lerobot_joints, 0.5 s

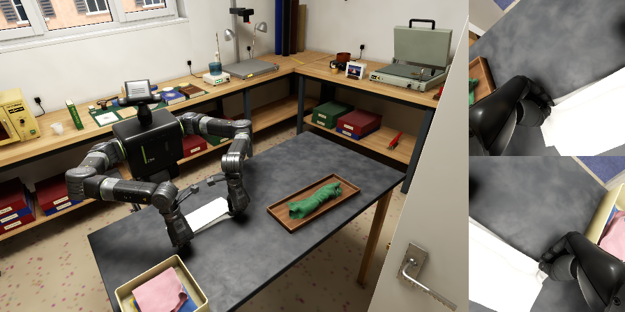R joints 116 26 -108 73 104 -76 47, 581 -121 28, -48 8 -87, 88 0 -48, 0, tips 19 44 124, 24 54 127, 8 49 126, -12 47 121, -27 49 109. L joints 105 22 -88 70 90 -88 51, 581 88 28, -49 -8 -87, -87 -1 49, 0, tips 12 -48 121, 23 -55 126, 5 -57 126, -12 -49 121, -28 -50 109. Torso joints 180. Base. Camera 1292 -344 823, -70 47 -54, 59 80 -8
{"right_j1.pos": 116.1, "right_j2.pos": 25.8, "right_j3.pos": -107.5, "right_j4.pos": 73.2, "right_j5.pos": 103.9, "right_j6.pos": -76.3, "right_j7.pos": 47.3, "right_grip.pos": 0, "right_thumb_x.pos": 19.1, "right_thumb_y.pos": 44.4, "right_thumb_z.pos": 123.6, "right_index_x.pos": 23.6, "right_index_y.pos": 53.7, "right_index_z.pos": 126.7, "right_middle_x.pos": 7.7, "right_middle_y.pos": 48.7, "right_middle_z.pos": 125.9, "right_ring_x.pos": -12.4, "right_ring_y.pos": 46.8, "right_ring_z.pos": 121.5, "right_little_x.pos": -27.1, "right_little_y.pos": 49.2, "right_little_z.pos": 109.2, "left_j1.pos": 104.9, "left_j2.pos": 22.3, "left_j3.pos": -88.0, "left_j4.pos": 70.5, "left_j5.pos": 89.7, "left_j6.pos": -87.9, "left_j7.pos": 51.1, "left_grip.pos": 0, "left_thumb_x.pos": 12.5, "left_thumb_y.pos": -47.7, "left_thumb_z.pos": 121.0, "left_index_x.pos": 22.5, "left_index_y.pos": -55.1, "left_index_z.pos": 125.5, "left_middle_x.pos": 4.6, "left_middle_y.pos": -56.8, "left_middle_z.pos": 126.4, "left_ring_x.pos": -12.0, "left_ring_y.pos": -49.1, "left_ring_z.pos": 121.2, "left_little_x.pos": -27.7, "left_little_y.pos": -50.4, "left_little_z.pos": 109.4, "t1.pos": 180.3, "forward.pos": 0.0, "left.pos": 0.0, "turn_left.pos": 0.0}

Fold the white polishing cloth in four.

{"right_j1.pos": 117.0, "right_j2.pos": 27.4, "right_j3.pos": -107.8, "right_j4.pos": 76.9, "right_j5.pos": 100.8, "right_j6.pos": -73.4, "right_j7.pos": 49.9, "right_grip.pos": 0, "right_thumb_x.pos": 19.3, "right_thumb_y.pos": 75.8, "right_thumb_z.pos": 106.3, "right_index_x.pos": 18.0, "right_index_y.pos": 28.2, "right_index_z.pos": 114.5, "right_middle_x.pos": 4.6, "right_middle_y.pos": 37.5, "right_middle_z.pos": 119.2, "right_ring_x.pos": -12.4, "right_ring_y.pos": 46.9, "right_ring_z.pos": 121.5, "right_little_x.pos": -27.2, "right_little_y.pos": 49.2, "right_little_z.pos": 109.2, "left_j1.pos": 104.3, "left_j2.pos": 15.0, "left_j3.pos": -87.0, "left_j4.pos": 53.2, "left_j5.pos": 95.1, "left_j6.pos": -95.6, "left_j7.pos": 41.9, "left_grip.pos": 0, "left_thumb_x.pos": 19.0, "left_thumb_y.pos": -72.4, "left_thumb_z.pos": 107.1, "left_index_x.pos": 19.5, "left_index_y.pos": -35.5, "left_index_z.pos": 116.4, "left_middle_x.pos": 4.9, "left_middle_y.pos": -45.1, "left_middle_z.pos": 120.6, "left_ring_x.pos": -12.0, "left_ring_y.pos": -49.0, "left_ring_z.pos": 121.2, "left_little_x.pos": -27.6, "left_little_y.pos": -50.9, "left_little_z.pos": 109.4, "t1.pos": 180.3, "forward.pos": 0.0, "left.pos": -0.1, "turn_left.pos": 0.0}
